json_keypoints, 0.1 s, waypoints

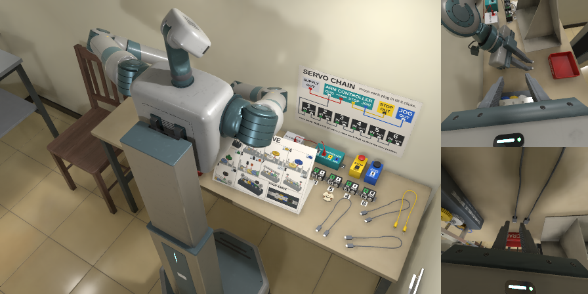R 414 178 43, -59 15 -79, -25 -97 0, 28. L 471 267 160, 0 -57 -82, -100 0 0, 60. Base. Camera -663 -660 1528, 52 40 -75, 53 -84 -8
{"right": {"points": [484.5, 159.6, 138.3, 419.7, 201.2, 43.1, 407.6, 154.6, 43.2]}, "left": {"points": [471.4, 335.4, 258.9, 431.2, 266.8, 160.4, 511.7, 266.9, 160.4]}, "base": [0.0, 0.0, 0.000]}

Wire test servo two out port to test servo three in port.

{"right": {"points": [477.5, 161.2, 123.4, 412.3, 200.6, 28.1, 401.3, 158.2, 28.2]}, "left": {"points": [472.7, 335.9, 258.8, 432.0, 266.9, 160.8, 512.5, 267.0, 160.4]}, "base": [0.2, -0.8, 0.000]}
